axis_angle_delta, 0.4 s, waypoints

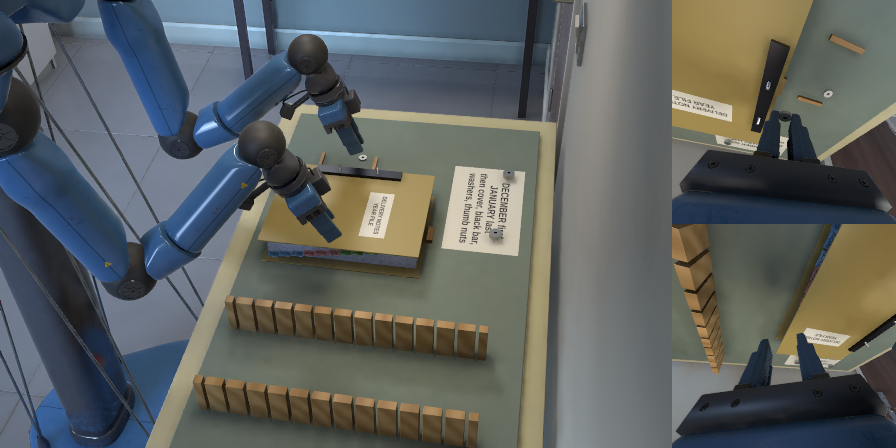R 478 1 159, 37 20 -91, -47 88 0, 36. L 468 281 120, 34 6 -94, -16 99 1, 16. Base. Camera 792 -1097 1214, -19 71 -68, 98 21 -6

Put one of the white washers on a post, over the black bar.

right position: 0.0 0.0 0.0
left position: -2.2 -3.2 -0.5; rotation: -0.11 0.12 -0.99 4.0; gripper: 0.0
base: 0.0 0.0 0.0
